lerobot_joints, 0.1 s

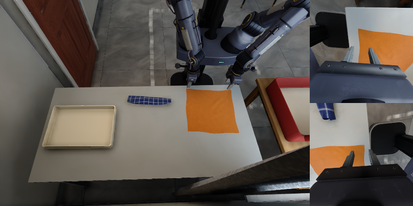R joints -4 33 4 128 -48 31 -38, 346 -161 87, 0 0 -100, -100 1 0, 44. L joints -15 39 7 124 -46 33 -27, 345 88 87, 0 0 -100, 100 0 0, 44. Torso joints 517. Base. Camera 999 -354 986, -48 -1 -88, -4 100 1
{"right_j1.pos": -3.6, "right_j2.pos": 33.1, "right_j3.pos": 4.3, "right_j4.pos": 127.9, "right_j5.pos": -47.7, "right_j6.pos": 30.7, "right_j7.pos": -38.5, "right_grip.pos": 40, "left_j1.pos": -14.7, "left_j2.pos": 39.5, "left_j3.pos": 7.3, "left_j4.pos": 123.9, "left_j5.pos": -46.1, "left_j6.pos": 33.2, "left_j7.pos": -27.0, "left_grip.pos": 40, "t1.pos": 517.3, "forward.pos": 0.0, "left.pos": 0.0, "turn_left.pos": 0.0}

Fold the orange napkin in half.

{"right_j1.pos": -3.5, "right_j2.pos": 33.1, "right_j3.pos": 4.3, "right_j4.pos": 127.9, "right_j5.pos": -47.7, "right_j6.pos": 30.6, "right_j7.pos": -38.6, "right_grip.pos": 40, "left_j1.pos": -14.9, "left_j2.pos": 39.6, "left_j3.pos": 7.3, "left_j4.pos": 123.8, "left_j5.pos": -46.1, "left_j6.pos": 33.4, "left_j7.pos": -26.8, "left_grip.pos": 40, "t1.pos": 517.3, "forward.pos": -1.6, "left.pos": 19.1, "turn_left.pos": -0.1}
